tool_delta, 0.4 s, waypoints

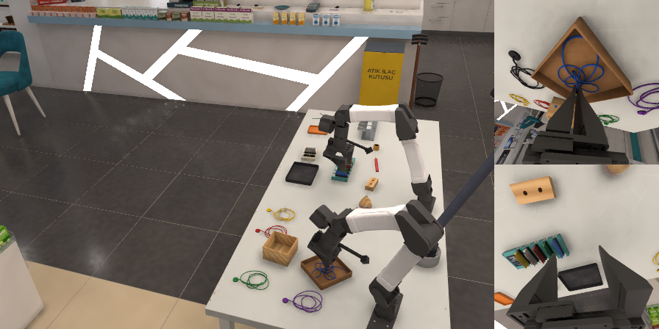R 385 1026 1616, -5 100 4, -48 1 -88, 75. L 225 1107 1110, -29 90 32, -50 14 -85, 4. Camera 1147, -3 53 85, 100 5 0

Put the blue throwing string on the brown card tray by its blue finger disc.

R500500500 L501500501500501500496
